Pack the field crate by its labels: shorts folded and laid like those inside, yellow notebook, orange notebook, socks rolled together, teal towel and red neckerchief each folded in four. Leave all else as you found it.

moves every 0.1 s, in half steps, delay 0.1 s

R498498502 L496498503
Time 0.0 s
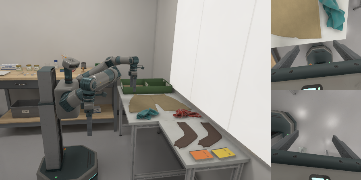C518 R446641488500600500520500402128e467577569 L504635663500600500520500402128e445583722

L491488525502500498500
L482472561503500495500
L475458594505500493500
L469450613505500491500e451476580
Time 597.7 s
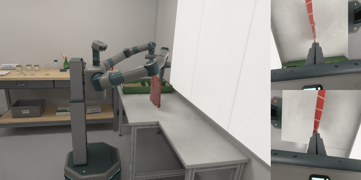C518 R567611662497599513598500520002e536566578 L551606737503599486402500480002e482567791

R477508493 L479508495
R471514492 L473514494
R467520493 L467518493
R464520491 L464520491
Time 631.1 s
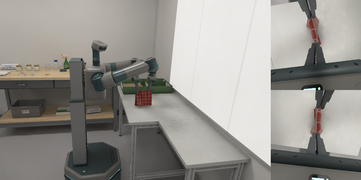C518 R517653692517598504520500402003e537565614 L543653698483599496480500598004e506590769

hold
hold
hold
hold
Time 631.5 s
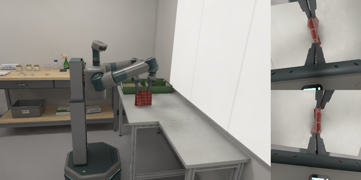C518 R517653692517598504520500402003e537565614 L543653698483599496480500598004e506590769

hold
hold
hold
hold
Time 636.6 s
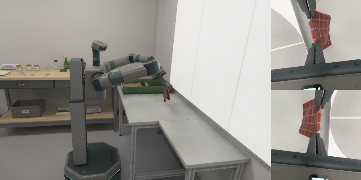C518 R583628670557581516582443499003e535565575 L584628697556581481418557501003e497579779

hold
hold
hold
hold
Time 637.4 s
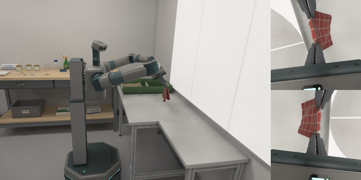C518 R583628670557581516582443499003e535565575 L584628697556581481418557501003e497579779

B505520505
B508529508
B510538510
B513545513
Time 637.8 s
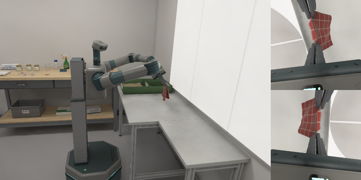C518 R584628683556581518582443500003e538565591 L584628710556581483418557500003e495580794

B514552514
B515558516
B516563517
B518565519
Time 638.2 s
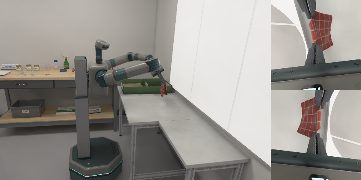C518 R584628710555581520582443503003e541565613 L583628737557581485418557497003e491580814

B518567519
B518568519
B518568519
B517565519
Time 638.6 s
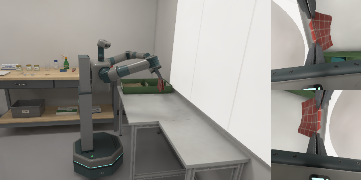C518 R581628749554581523582443508003e544565649 L579628776558581488418557492003e484579848

B516561517
B515556516
B514550514
B512543512
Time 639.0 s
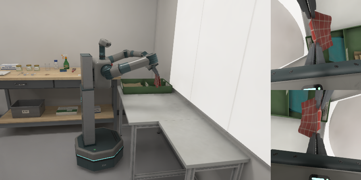C518 R577628786553581525581443512003e545565684 L573628813558581491419557488003e474579879

L499498494 B510536510
B507527508
B504518505
B502508502
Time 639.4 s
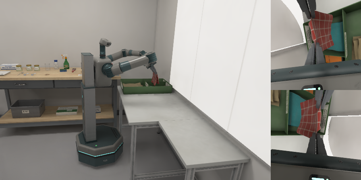C518 R574628808552581527581443515003e545565704 L569628834559581492419557485003e468579897

hold
hold
hold
hold
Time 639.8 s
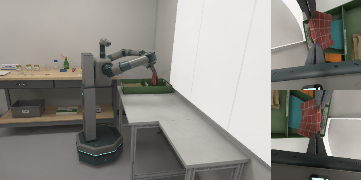C518 R574628809552581527581443515003e545565707 L569628836559581493419557485003e468579899

hold
hold
hold
hold
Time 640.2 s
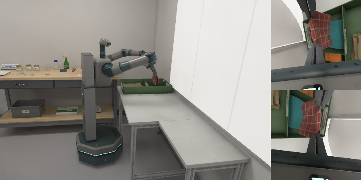C518 R573628810552581527581443515003e545565707 L569628836559581493419557485003e468579899

hold
hold
hold
hold
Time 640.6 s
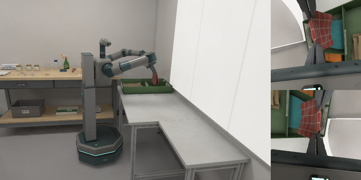C518 R574628810552581527581443515003e545565707 L569628836559581493419557485003e468579899

hold
hold
hold
hold
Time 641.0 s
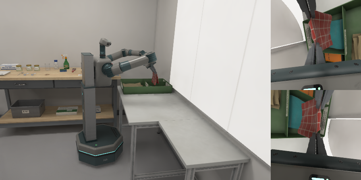C518 R574628810552581527581443515003e545565707 L569628836559581493419557485003e468579899

hold
hold
R515500508500500498500 L515500508500500498500
R531502518501500496500 L531502518501500496500
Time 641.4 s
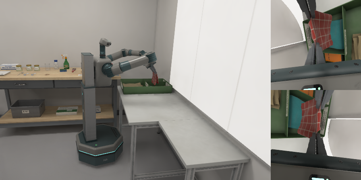C518 R574628810552581527581443515003e545565707 L569628836559581493419557485003e468579899

R546504526501500494500 L546506526501500494500
R550506527501500494500 L550506527501500494500
R550506527501500494500 L550506527501500494500
R548504526501500494500 L548504528501500494500
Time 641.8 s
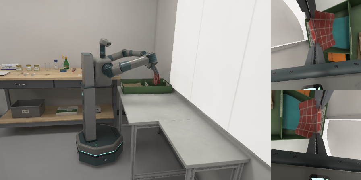C518 R580629813554579527579441515003e546567710 L575629840560579493421559486003e469582899

R548504526503502494500 L548504528501500492500
R550504525503502492500e504514528 L548504528503500492500
R547510520503500492500 L545510522503500492500
R543514516501500492500 L543514516503500492500
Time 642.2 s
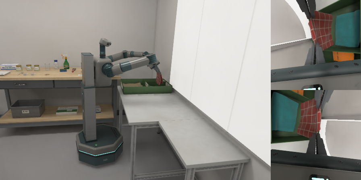C518 R589630817557578528578438514003e547570714 L584630844563577493423562486003e472585897

R540518511501500492500 L540518511e518518485
R538518509501500492500 L539518507501500492500
R537520507503500492500 L537520507501500492500
R537520507503500492500 L538520509501498492500
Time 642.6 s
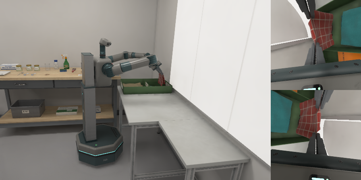C518 R596633820560575528575435513003e547572717 L591633846566575494425565487003e474587895

R539520507503500492500 L538520509503500492500
R535522507501500492500 L535520507503500492500
R521526503501500494500 L521528503501500492500
R504532501501500494500 L504534501
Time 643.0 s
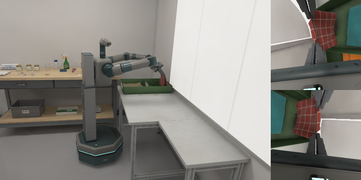C518 R603638821564572529572431513003e549577718 L599637848570572495428569488003e477592893

R492540499 L492540499501500496500
R486542498501500496500e505522505 L486540498501500496500
R485542496 L485544496501500496500
R485542496501500496500 L485542496
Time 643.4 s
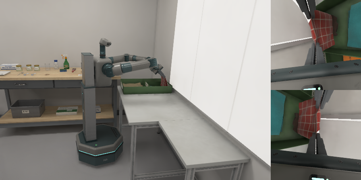C518 R603644821565570529570429512003e550580718 L598644848571570495430570488003e476597895

R485544496 L485542496499500496500e497528506
R485542494 L483542496e495522507
R481536495500500498500 L479536495e495520507
R473532494 L473532494
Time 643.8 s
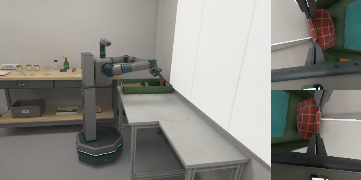C518 R601651821566569530569428512003e550583718 L596651847573569495431572488003e475600896

R471526494 L471526492
R471524494 L471524492
R479516495 L479516495
hold
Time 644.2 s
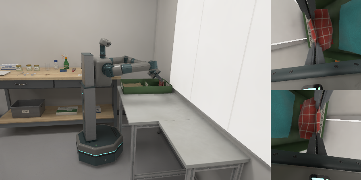C518 R596656820567568530568428512003e551587718 L591656846573568495432572488003e473603899

hold
hold
R498498498
hold
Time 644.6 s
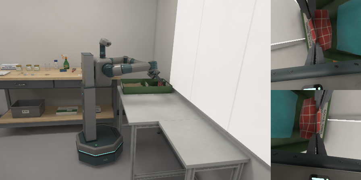C518 R595657820567568529568428512003e551587718 L591657846573568495432572488003e472603899

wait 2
R487500496 L485500496
R475504493500500502500 L475504493500500502500
R467506493 L465506493
R462506491498500502500 L462508491
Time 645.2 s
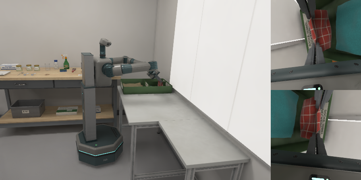C518 R594658819566569530569428512003e551587718 L589658846573569495431572488003e472604900

R464508491498500502500 L462508491500500502500
R462508491499500504500 L463508493501500504500
R464508491 L463506493
R464508491499500504500e500498500 L464508491499500504500
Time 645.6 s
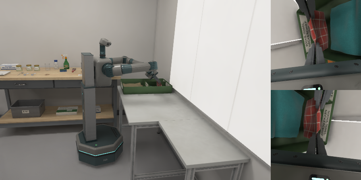C518 R588659818565570529570429513003e551588717 L583659845572570495430571488003e469604902

R466510491499500504500 L466510491499500506500
R467514493499500506500 L467516493497500508500
R469518492499500508500 L469518492499500508500
R471520492497500510500 L471520492499500508500
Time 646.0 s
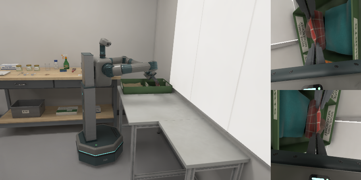C518 R583661817564572529572431513003e551588717 L578661844569572495428568487003e467604903

R471520492497500510500 L471518492499500508500
R471518494497500508500 L471518494497500510500
R471518494499500508500 L469518494497500510500
R471518494499500508500 L471518494499500508500
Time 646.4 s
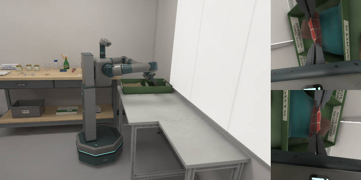C518 R577665816559576528576436514003e551589717 L573665843565576494424564487003e466605904

R479512495 L479512495499500506500
R487506496 L489506495
hold
hold
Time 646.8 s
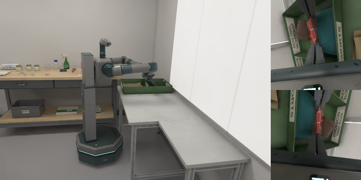C518 R574667815557577528578438514003e551590717 L570667842563578493422562486003e466606905

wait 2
R492506497499500504500 L490504497501500504500
R483512496497500510500 L481512497499500508500
R477518493498500512500 L475518493498500512500e504494497
R475520493498500514500 L475520493496500515500
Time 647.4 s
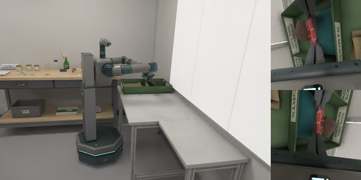C518 R573668815555579527579440514003e551590717 L569668842561579493421560486003e466605904

R477520493496500517500 L479518495496500517500
R483518496497500519500e500502502 L483518496497500519500
R488518498497500519500 L488518498497500521500
R490516497497500519500 L490518497497500521500
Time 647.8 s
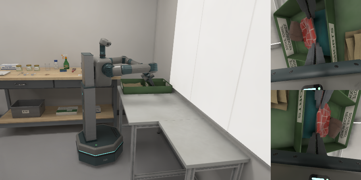C518 R570672814547584526584448515003e551591716 L565672841554584492416552485003e467604904

R489518495497500521500 L490518497497500521500
R490516497497500519500 L490516497497500519500
R492510497498500514500 L492510497
hold
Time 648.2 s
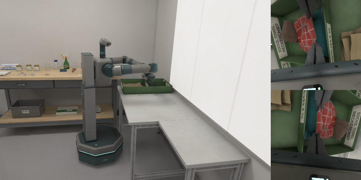C518 R568675814537590524590459516003e552592716 L564675841542590490410541484003e470604901

L496500499500500502500
hold
L498498498
hold
hold
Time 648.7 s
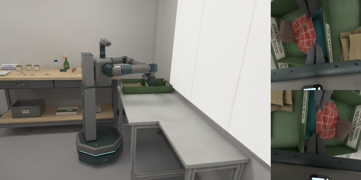C518 R568676814535591524591461516003e552593716 L563676841541591490409539484003e470604901

R504498501498500500513 L504498501500500502512
R508496501498500502500 L508494501499500504500
R506482501499500504500 L506482501
R498466498499500506500 L498466498499500506500
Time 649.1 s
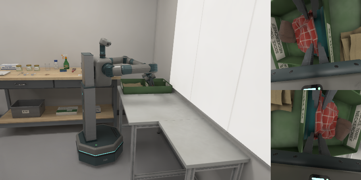C518 R569676814534591523591462516016e552593716 L564676841540591489409538484015e471604900

R492452497499500506500 L492452497499500506500
R489446495499500506500 L490444497499500506500
R495442491497500510500 L493442505499498510500
R502440486496500513514e495466491 L496442515500498514514
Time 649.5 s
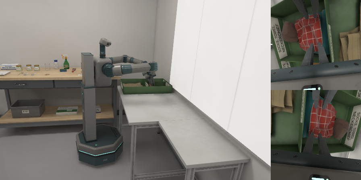C518 R568668814531592523592465516016e551589715 L563668841537592489408535484015e471600900

R507436481494500517500 L501438520500500516500e516460482
R509436479494500517520 L501436522501500518523e515460480
R509436477494500517500 L501434522501500518500e519458475
R509436477494500517519 L499436522499498518520
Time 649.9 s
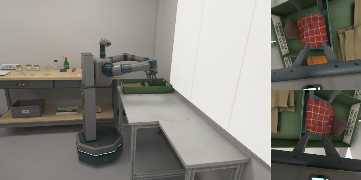C518 R570657810521596520595476517050e550582713 L564657845527596489405525483050e473592897

R509434479494502517500 L501436524499498518500
R507438481494502517500 L499440522501500518500
R504456485 L500454516500500512500
R501476492497500506500
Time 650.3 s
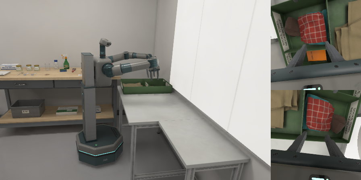C518 R571648808513598517597484517069e549579712 L564648848518598489403516483070e475588894

hold
hold
hold
hold
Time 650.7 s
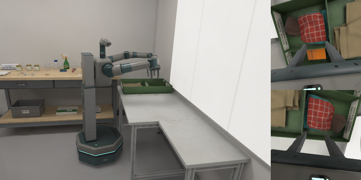C518 R571646807511598516598487517069e549578712 L564646849516598488403514483070e476586893

hold
hold
L496498501
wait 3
R478472489500500498540 L472472504502500500540
